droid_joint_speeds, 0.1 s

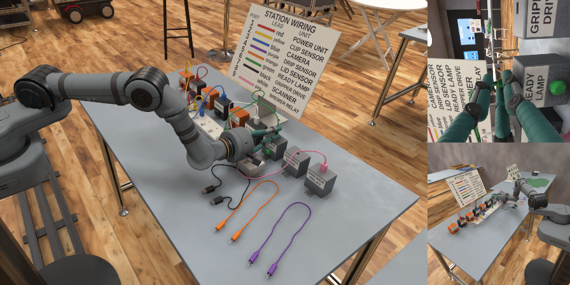R joints -15 58 78 78 -27 -77 -91, 806 -247 103, 99 0 -13, -10 -65 -75, 17. Torso joints 755. Base. Camera 180 -791 694, 45 65 -62, 82 -57 0

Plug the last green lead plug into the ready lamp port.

[0.00, 0.00, 0.02, -0.02, 0.01, -0.01, 0.00, 0.77, 0.003, 0.000, 0.000, 0.00]
